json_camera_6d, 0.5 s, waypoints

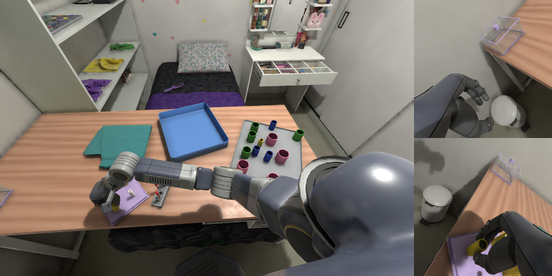R -349 241 593, -2 71 70, -100 0 -3, 16, tips 15 30 124, 24 64 126, 6 60 124, -10 43 56, -22 42 51. L -580 343 361, 0 66 75, 98 14 -13, 29, tips 14 -25 124, 24 -69 125, 6 -69 125, -10 -40 66, -21 -39 60. Base. Head -26 49. Camera 665, 0 -66 -75
{"right": {"position": [-0.349, 0.241, 0.593], "rotation": [0.020, 0.701, -0.713, -1.000, 0.002, -0.026], "gripper": 0.016, "thumb": [0.015, 0.030, 0.124], "index": [0.024, 0.064, 0.126], "middle": [0.006, 0.060, 0.124], "ring": [-0.010, 0.043, 0.056], "little": [-0.022, 0.042, 0.051]}, "left": {"position": [-0.580, 0.343, 0.361], "rotation": [0.191, -0.738, 0.647, 0.981, 0.144, -0.126], "gripper": 0.029, "thumb": [0.014, -0.025, 0.124], "index": [0.024, -0.069, 0.125], "middle": [0.006, -0.069, 0.125], "ring": [-0.010, -0.040, 0.066], "little": [-0.021, -0.039, 0.060]}, "base": [0.000, 0.000, 0.000], "head": [-0.458, 0.849]}

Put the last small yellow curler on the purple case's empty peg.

{"right": {"position": [-0.349, 0.241, 0.593], "rotation": [0.020, 0.701, -0.712, -1.000, 0.003, -0.026], "gripper": 0.032, "thumb": [0.015, 0.023, 0.124], "index": [0.024, 0.071, 0.126], "middle": [0.006, 0.069, 0.125], "ring": [-0.010, 0.040, 0.061], "little": [-0.021, 0.039, 0.056]}, "left": {"position": [-0.580, 0.343, 0.361], "rotation": [0.191, -0.738, 0.647, 0.981, 0.144, -0.126], "gripper": 0.029, "thumb": [0.014, -0.025, 0.124], "index": [0.024, -0.069, 0.125], "middle": [0.006, -0.069, 0.125], "ring": [-0.010, -0.040, 0.066], "little": [-0.021, -0.039, 0.060]}, "base": [0.000, 0.000, 0.000], "head": [-0.458, 0.849]}
